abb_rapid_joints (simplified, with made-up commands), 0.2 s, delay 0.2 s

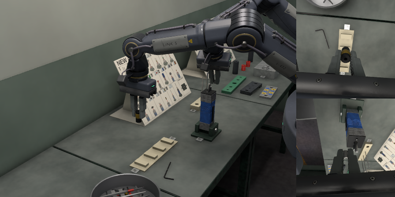R joints -34 62 28 65 -47 101 -24, 431 89 247, 0 -43 -90, 100 1 -1, 9. L joints 16 49 10 51 -28 78 -105, 611 370 210, 0 0 -100, 98 -19 0, 18. Torso joints 542. Base. Camera 179 1306 721, 36 -84 -41, -92 -39 -2
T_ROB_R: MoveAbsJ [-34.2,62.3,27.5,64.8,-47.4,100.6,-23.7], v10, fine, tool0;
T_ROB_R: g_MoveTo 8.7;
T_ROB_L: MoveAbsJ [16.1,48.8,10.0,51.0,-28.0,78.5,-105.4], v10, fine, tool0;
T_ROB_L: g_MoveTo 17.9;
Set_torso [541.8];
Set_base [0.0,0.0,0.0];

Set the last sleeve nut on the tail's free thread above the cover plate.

T_ROB_R: MoveAbsJ [-38.7,65.2,24.4,63.6,-56.1,104.6,-35.0], v100, fine, tool0;
T_ROB_R: g_MoveTo 0.0;
T_ROB_L: g_MoveTo 12.0;
Set_base [-0.1,-0.2,0.0];
